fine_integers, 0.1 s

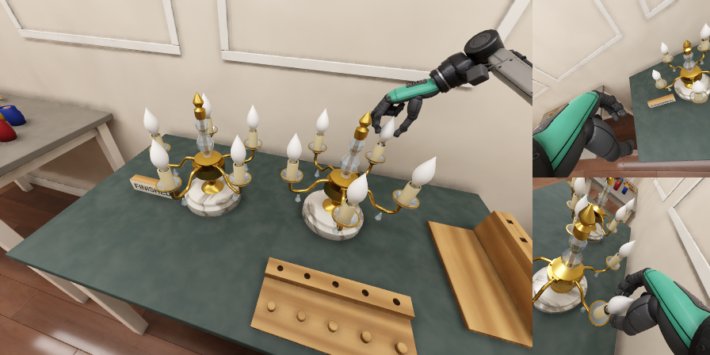R 576 -479 254, -1 3 -100, 66 76 1, 31, tips 15 24 125, 24 70 125, 7 70 126, -10 40 66, -21 39 59. L 536 326 462, 0 0 -100, -98 21 0, 43, tips 15 -18 124, 24 -76 125, 6 -76 125, -10 -40 66, -21 -39 59. Base. Head -14 32. Camera 155 -22 517, 73 -21 -65, -24 -97 4
57613,-47869,25421,-10937,-29288,-334,3125,1454,2393,12489,2392,7043,12542,666,6994,12563,-974,3997,6590,-2134,3874,5937,53612,32596,46212,19794,-24377,22,4346,1513,-1763,12436,2387,-7588,12516,604,-7629,12511,-981,-4039,6594,-2103,-3938,5926,0,0,0,-2505,5560

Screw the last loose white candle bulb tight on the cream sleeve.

57652,-47895,25373,-15484,-27111,-215,1436,1553,3193,12289,2292,6843,12442,666,6694,12463,-974,3997,6290,-2034,3874,5637,53609,32596,46211,19796,-24378,18,4325,1513,-1781,12436,2383,-7546,12512,556,-7645,12506,-985,-4042,6571,-2163,-3933,5940,-8,-17,0,-2505,5560
